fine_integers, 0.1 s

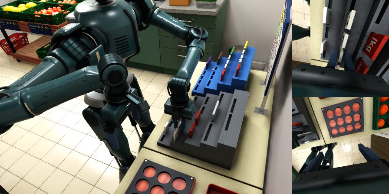R 299 -348 283, 0 0 -100, 0 -100 0, 110. L 371 -98 79, 0 -1 -100, 100 0 0, 22. Base. Camera 589 -691 756, -41 66 -63, 89 45 -10
29911,-34813,28289,-31414,-5,-1,11000,37146,-9767,7886,22237,22153,-79,2173,0,0,0

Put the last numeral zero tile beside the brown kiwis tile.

29924,-34847,28314,-31413,-5,2,11000,37166,-9750,7895,22234,22154,-76,0,0,0,0
